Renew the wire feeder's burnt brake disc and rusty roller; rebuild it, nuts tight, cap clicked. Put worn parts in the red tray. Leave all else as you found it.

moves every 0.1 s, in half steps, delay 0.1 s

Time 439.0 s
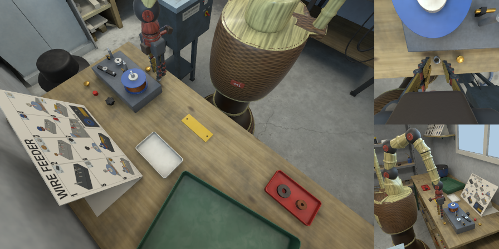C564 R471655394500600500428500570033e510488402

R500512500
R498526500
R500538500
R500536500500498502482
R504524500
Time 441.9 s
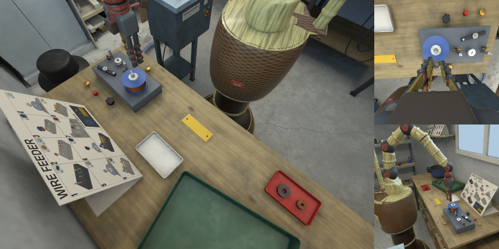C564 R455621378500600500428500570021e521474397

R495520491
hold
hold
hold
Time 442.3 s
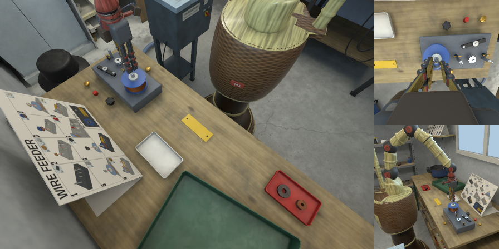C564 R450624373500600500428500570021e517477395

hold
R500510500
R500522500
R502532500
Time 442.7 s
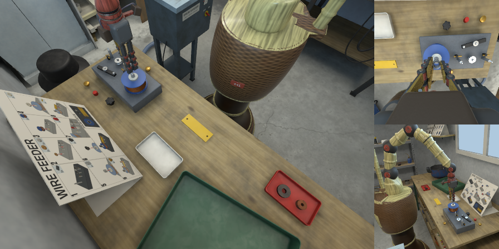C564 R450624373500600500428500570021e517477395

R502532500
R504528500
R504524500
R504514500
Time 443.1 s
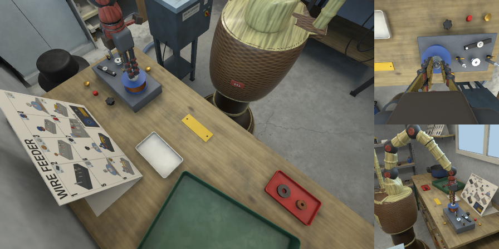C564 R450631372500600500428500570021e513481394

hold
hold
R504498502500500500513
hold
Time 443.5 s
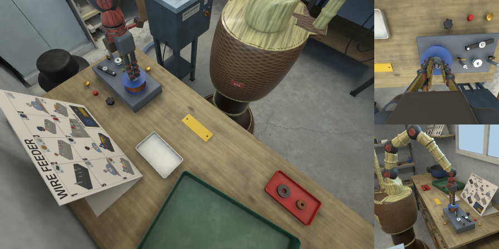C564 R450633372500600500428500570021e512482393

hold
hold
hold
hold
R502496500
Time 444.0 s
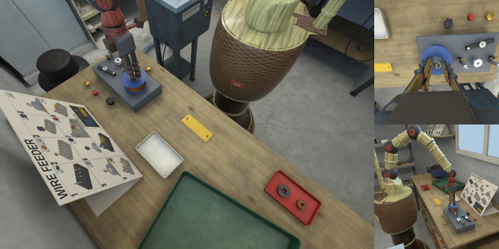C564 R450633373500600500428500570034e512482393

hold
hold
R502478500
R502458500
R498442500
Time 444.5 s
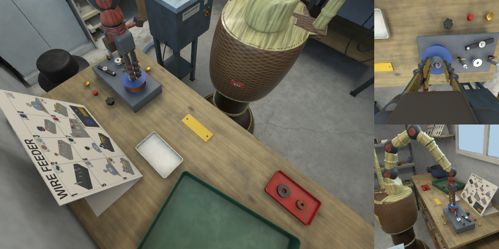C564 R450631372500600500428500570034e513482394

R490444497500500500512
R460458483
R431480470
R408514459
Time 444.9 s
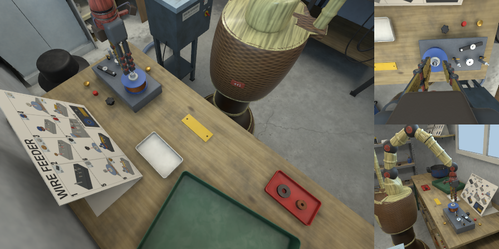C564 R445622370500600500428500570034e516478394

R401542454
R412572460
R429592470
R456602481
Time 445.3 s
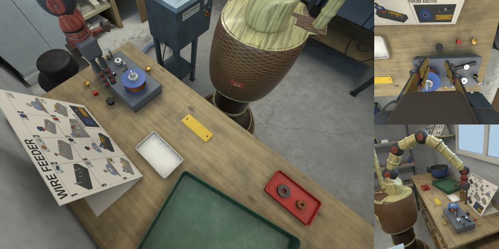C564 R425633362501600500428501570046e501491388

R475600489
R491580495
R498556500
R500526500
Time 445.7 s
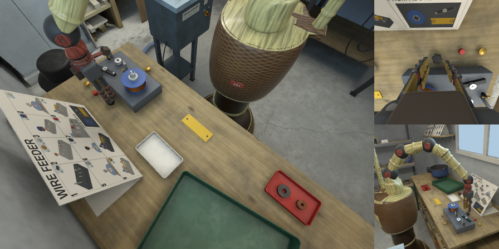C564 R420651359501600500428501570046e490507384

hold
hold
R504496502
hold
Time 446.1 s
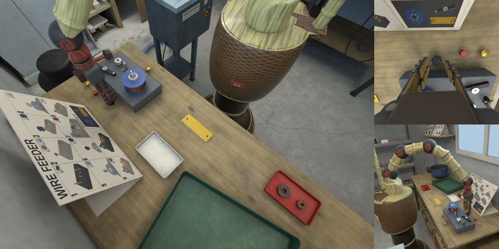C564 R420654359500600500428500570046e489509384

R502506502
R502520502
R504534502
R504538500
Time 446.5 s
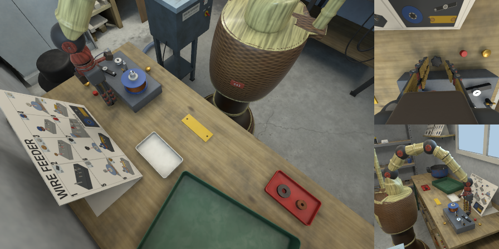C564 R420657360500600500428500570046e489510384

R502528500500500500477
R502512500
hold
hold
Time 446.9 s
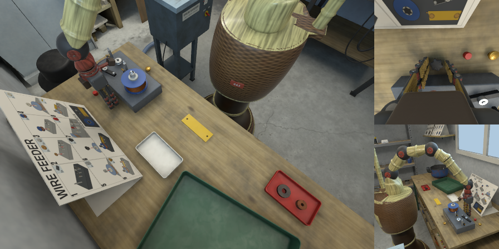C564 R420662360500600500428500570046e487515383

hold
hold
hold
hold
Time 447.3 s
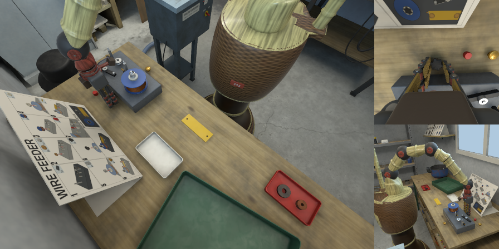C564 R420662360500600500428500570033e487515383

hold
hold
hold
hold
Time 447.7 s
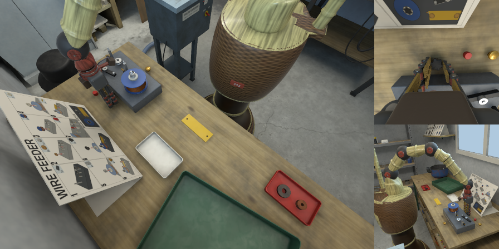C564 R420662360500600500428500570032e487515383

R502478502500490502500
R504454502500478502500
R506416503500462500500
R515390506502448498500
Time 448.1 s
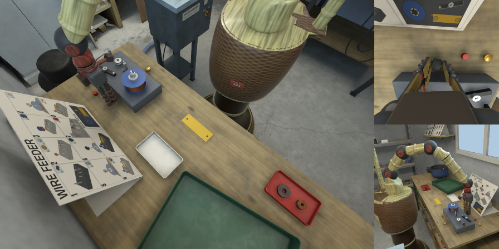C564 R420657360499600500422500562032e488512384

R525368511502436500500
R542366517502430500500
R565376528500426498500
R586394538502424498500
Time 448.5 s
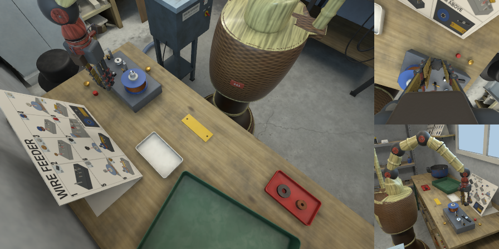C564 R424635362498600500404499528032e499494387

R603428546502426498500
R607462547502430498500
R584498536502440496500
R554518522502450496500
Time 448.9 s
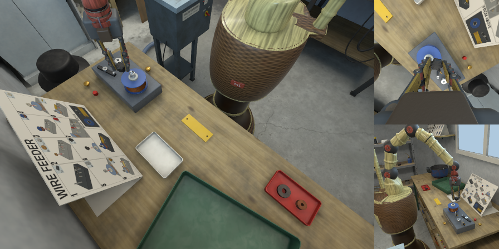C564 R446620371498600499404498472032e516477394

R525518511502470496500
R510508503
hold
hold
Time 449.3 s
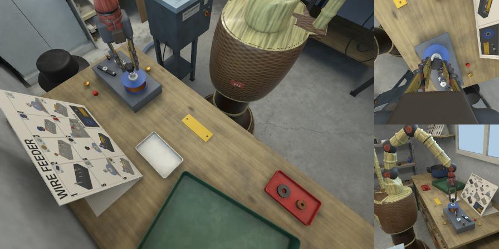C564 R450623372500600500410500456032e517477395

hold
hold
R502498502
R502502502
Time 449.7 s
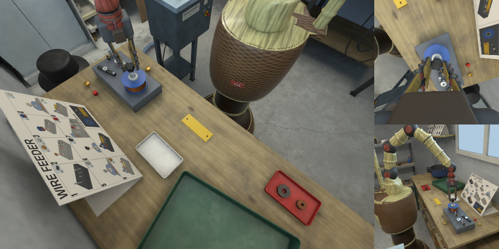C564 R450623372500600500410500456032e518477395

R502506502
R504508500
R504508500
R504508500
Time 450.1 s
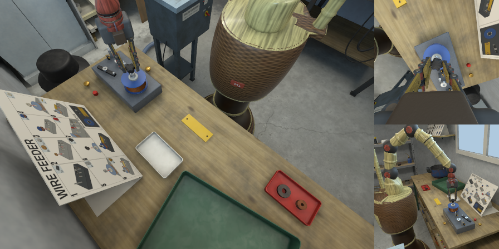C564 R450625372500600500410500456032e517477395

R504508502
R504504500
R504502500
hold
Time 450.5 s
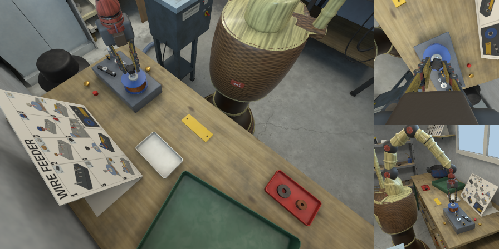C564 R450626373500600500410500456032e516478394

hold
R504502500498550502500
R504502500498600502500
R504502500498626500500
R504502500498628502500
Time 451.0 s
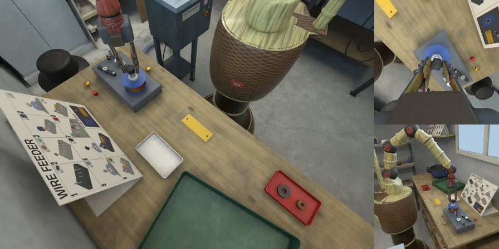C564 R450626373500600500401500487032e516478394

R502502500498630502500
R502502500498630502500
R502502500498630502500
R504502502498630502500
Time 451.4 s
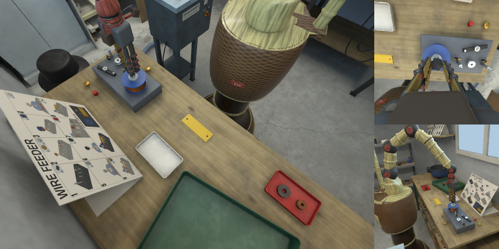C564 R450626373500600501427500568032e516478394

R504502502498630502500
R504502502498628502500
R504502502498628502500
R504502502498630502500
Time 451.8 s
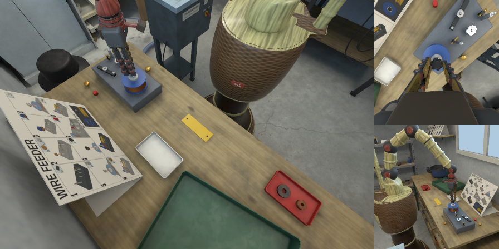C564 R450626372500600500507500600032e516478394

R504502502498630502500
R504502500498630502500
R504502500498630502500
R504502500498630502500
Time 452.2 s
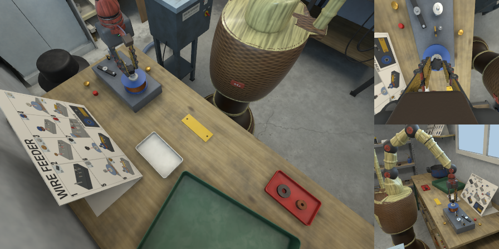C564 R450626372501600500582499557032e516478394

R504502500498630504500
R506502501498630504500
R504502500500630502500
R504502500500622502511
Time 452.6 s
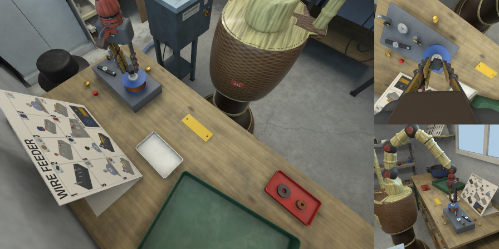C564 R450626372501600500596499471032e516478395

R504502500500584502500
R504502500500542502500
hold
R504498500
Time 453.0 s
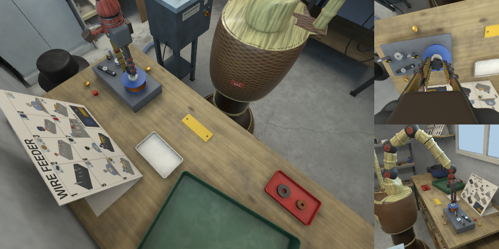C564 R450627372500600500562500422036e516479394

hold
hold
hold
hold
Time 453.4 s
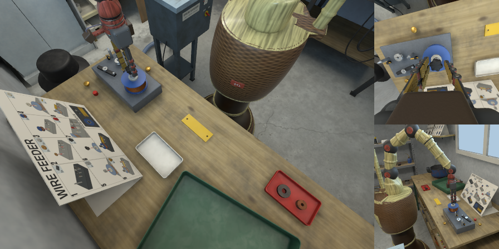C564 R450627372500600500562500421044e516478394

hold
R502496500500454500500
R502496500500406500500
R502496502500380500500
R502496502500378500500
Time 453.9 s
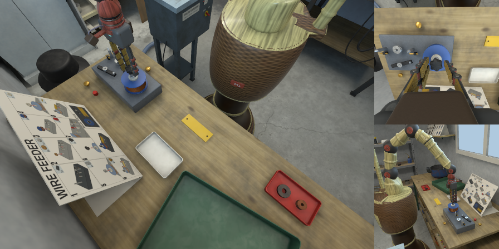C564 R450627372500600500582500443044e516478394

R504496502502376500500
R504496500502376500500
R504496500502378500500
R502496502500378500500
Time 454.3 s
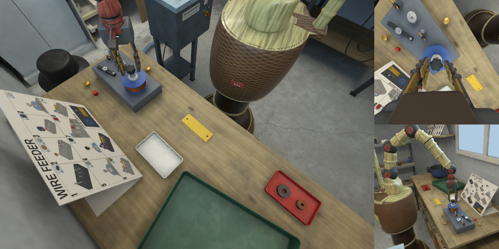C564 R450627372500600500597500525044e516478394

R502498502500376500500
R502498502500376500500
R502498500502378500500
R502496500502378500500
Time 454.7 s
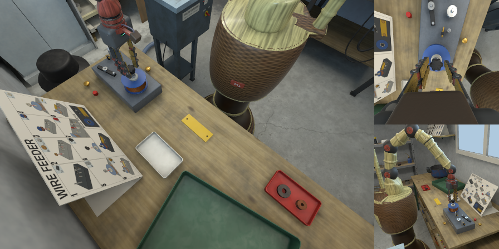C564 R450627373500600500553500585044e516478395

R502496500500378500500
R502496502500376500500
R502496502500376500500
R502496500502376502500
